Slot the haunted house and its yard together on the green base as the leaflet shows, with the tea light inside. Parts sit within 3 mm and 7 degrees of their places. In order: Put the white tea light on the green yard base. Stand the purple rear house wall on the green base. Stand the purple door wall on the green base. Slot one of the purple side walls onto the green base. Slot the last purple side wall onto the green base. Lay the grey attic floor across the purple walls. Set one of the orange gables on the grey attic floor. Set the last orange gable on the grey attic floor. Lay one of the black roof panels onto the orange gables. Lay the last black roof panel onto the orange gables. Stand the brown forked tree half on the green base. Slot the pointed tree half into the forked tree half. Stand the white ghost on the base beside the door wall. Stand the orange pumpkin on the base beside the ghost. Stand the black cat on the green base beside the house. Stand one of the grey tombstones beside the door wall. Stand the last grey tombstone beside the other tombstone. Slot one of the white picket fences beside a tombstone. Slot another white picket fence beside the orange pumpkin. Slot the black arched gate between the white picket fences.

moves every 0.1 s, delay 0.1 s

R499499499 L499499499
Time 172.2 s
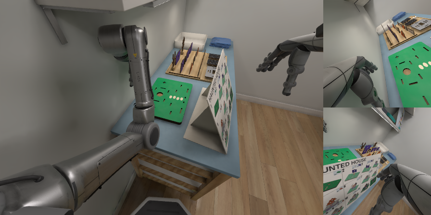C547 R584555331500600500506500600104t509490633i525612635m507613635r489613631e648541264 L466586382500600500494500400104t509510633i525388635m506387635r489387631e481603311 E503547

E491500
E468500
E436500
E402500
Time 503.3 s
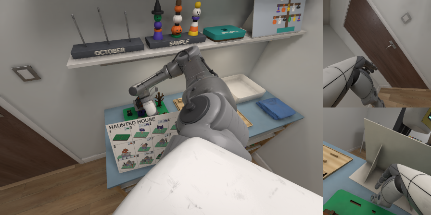C547 R495667378524597501530494405008t516533634i517568635m507547580r489543571e533564379 L353632217461589525575546453104t509510633i525388635m506387635r489387631e431614114 E442547

R552495514499500502500
R552494515499500502500
R551494515
R550494515499499501500
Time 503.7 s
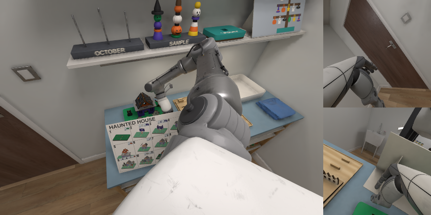C547 R517665384520598500530494405008t516533634i517568635m507547580r489543571e547556377 L353632217461589525575546453104t509510633i525388635m506387635r489387631e431614114 E442547

R551495514
R550496514
R550496515
R547499514
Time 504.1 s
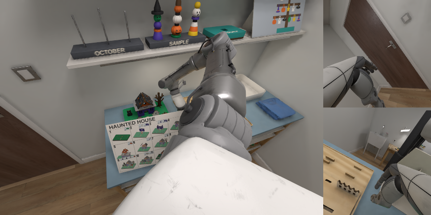C547 R538664391518598498531493405008t516533634i517568635m507547580r489543571e556551374 L352632217461589525575546453104t509510633i525388635m506387635r489387631e431614115 E442547

R542504511
R530510508e500506501
R516514504
R505512501
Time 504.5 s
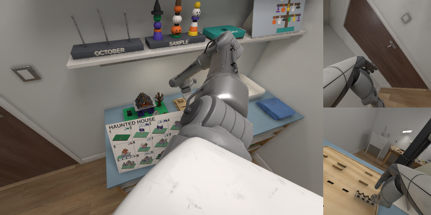C547 R555666396518598498530493405008t516533634i517568635m507547580r489543571e559551373 L352632217461589525575546453104t509510633i525388635m506387635r489387631e430614115 E442547

R501507499
hold
R501500498
hold
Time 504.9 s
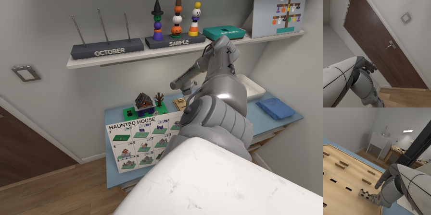C547 R557670396519598498531493405008t516533634i517568635m507547580r489543571e559554373 L352632217461589525575546453104t509510633i525388635m506387635r489387631e431614114 E442547

hold
hold
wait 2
R499498498
hold
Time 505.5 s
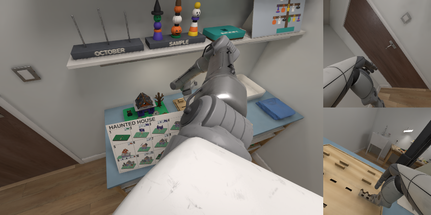C547 R557670396519598499531493405008t516533634i517568635m507547580r489543571e559554374 L352632217461589525575546453104t509510633i525388635m506387635r489387631e431614115 E442547

hold
hold
R500510498
R499521497
R499524497500499500500
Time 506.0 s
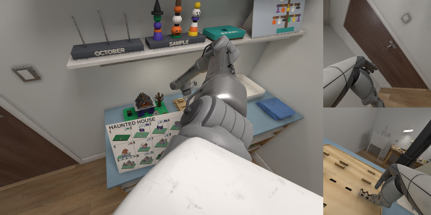C547 R557671396519598499531493405008t516533634i517568635m507547580r489543571e558556374 L352632217461589525575546453104t509510633i525388635m506387635r489387631e431614115 E442547

R500519499
R500511499
R500503498501500500500
hold
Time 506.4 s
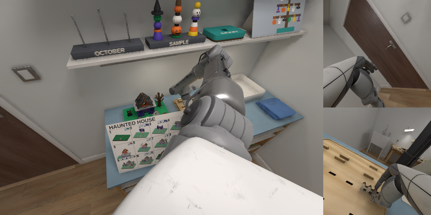C547 R556680396519598498531492405008t516533634i517568635m507547580r489543571e556563374 L352632217461589524575546453104t509510633i525388635m506387635r489387631e431614114 E442547

hold
Rt501502500i500499500
R501500499t501505500i500496500
Rt501505500
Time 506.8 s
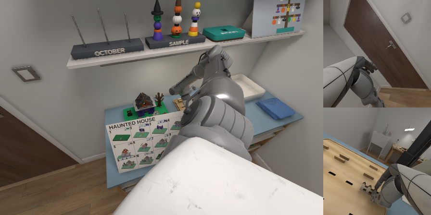C547 R556680396519598499531493405007t516534634i517567635m507547580r489543571e556563374 L352632217461589525575546453104t509510633i525388635m506387635r489387631e431614115 E442547

R500499499t501505500i500496500
Rt501505500i501496500
Rt501504500i501496500
Rt501504500i501496500
